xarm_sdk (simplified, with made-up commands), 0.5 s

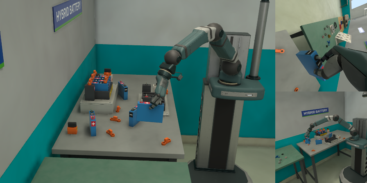R 618 -454 214, -13 -51 -85, 98 5 -18, 11, tips 17 28 124, 17 64 126, 6 45 64. Base. Camera 2022 -408 798, -93 -7 -35, -9 100 3
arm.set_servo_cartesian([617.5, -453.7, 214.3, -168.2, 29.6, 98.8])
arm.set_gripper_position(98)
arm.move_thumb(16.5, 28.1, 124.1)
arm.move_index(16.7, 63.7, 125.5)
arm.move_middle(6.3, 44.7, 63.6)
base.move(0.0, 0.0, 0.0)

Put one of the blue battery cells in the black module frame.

arm.set_servo_cartesian([617.3, -451.6, 217.1, -168.1, 29.8, 98.8])
arm.set_gripper_position(0)
arm.move_thumb(19.6, 60.2, 111.1)
arm.move_index(20.5, 32.7, 110.9)
arm.move_middle(6.3, 44.8, 63.6)
base.move(-53.9, -0.1, 0.2)
